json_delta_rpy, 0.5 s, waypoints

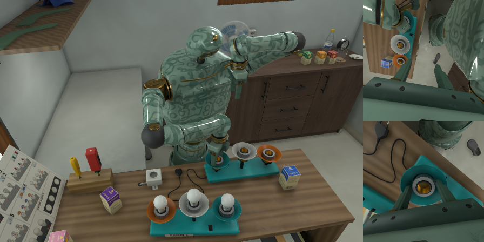R 386 -85 108, 0 -1 -100, -49 87 -1, 63. L 297 53 376, 0 1 -100, -94 34 0, 58. Base. Camera 1027 -581 949, -71 35 -61, 47 88 -3

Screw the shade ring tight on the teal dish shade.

{"right": {"position": {"x": 0.0, "y": -0.8, "z": -0.2}, "rotation": {"roll": 0.1, "pitch": 0.5, "yaw": 36.9}, "grip": 0.44}, "left": {"position": {"x": 0.1, "y": -0.2, "z": 0.1}}, "base": {"forward": 0.0, "left": -0.1, "turn_left": 0.0}}
